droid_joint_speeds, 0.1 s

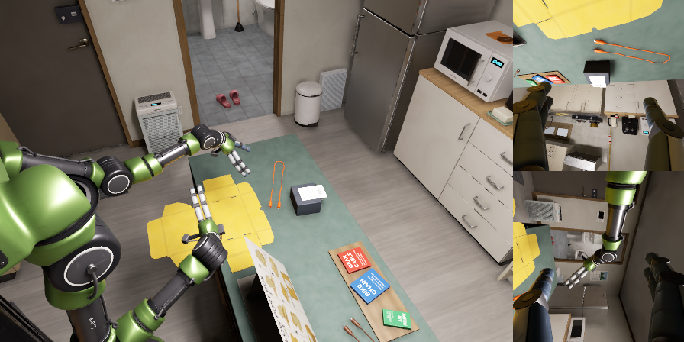R joints 10 -18 127 43 -75 -66, 481 -97 1207, 61 79 6, -17 6 98, 126, tips 0 -75 146, 12 74 147, -12 74 147. L joints -13 40 53 -10 -40 -111, 818 -7 1104, 35 -56 -75, 82 57 -4, 126, tips 0 75 145, 12 -74 147, -12 -74 147. Torso joints 816. Base. Camera -2 -695 2064, 57 44 -69, 60 -80 -2

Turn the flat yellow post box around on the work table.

[0.01, 0.01, -0.01, 0.01, -0.01, -0.01, 0.00, 0.000, 0.000, 0.000, 0.000, 0.000, 0.000, 0.000, 0.000, 0.000, 0.00, 0.01, -0.02, -0.01, 0.00, 0.01, 0.00, 0.000, 0.000, 0.000, 0.000, 0.000, 0.000, 0.000, 0.000, 0.000, 0.000, -0.013, 0.139, -0.21]
